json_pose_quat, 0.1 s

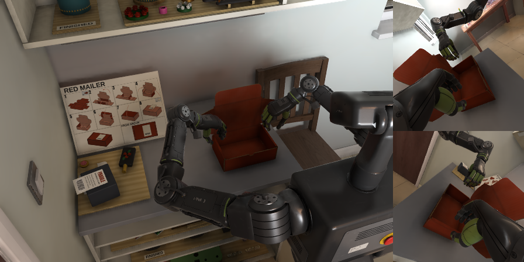R 553 -79 907, 3 13 -99, 7 99 13, 29, tips 15 24 124, 21 69 126, 4 69 125, -12 69 122, -28 71 109. L 549 173 918, 6 -21 -98, -13 97 -21, 29, tips 15 -25 124, 20 -69 125, 4 -69 125, -12 -69 121, -27 -71 109. Base. Camera -335 487 1794, 72 -19 -66, -29 -96 -3
{"right": {"position": [0.553, -0.079, 0.907], "rotation": [0.012, 0.038, 0.997, 0.064], "gripper": 0.029, "thumb": [0.015, 0.024, 0.124], "index": [0.021, 0.069, 0.126], "middle": [0.004, 0.069, 0.125], "ring": [-0.012, 0.069, 0.122], "little": [-0.028, 0.071, 0.109]}, "left": {"position": [0.549, 0.173, 0.918], "rotation": [0.021, -0.068, 0.992, -0.106], "gripper": 0.029, "thumb": [0.015, -0.025, 0.124], "index": [0.020, -0.069, 0.125], "middle": [0.004, -0.069, 0.125], "ring": [-0.012, -0.069, 0.121], "little": [-0.027, -0.071, 0.109]}, "base": [0.000, 0.000, 0.000]}

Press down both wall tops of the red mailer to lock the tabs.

{"right": {"position": [0.547, -0.090, 0.924], "rotation": [0.023, 0.089, 0.985, 0.143], "gripper": 0.030, "index": [0.021, 0.069, 0.125], "little": [-0.028, 0.072, 0.109]}, "left": {"position": [0.545, 0.188, 0.924], "rotation": [0.034, -0.129, 0.973, -0.189], "middle": [0.004, -0.070, 0.125], "ring": [-0.012, -0.068, 0.121]}}
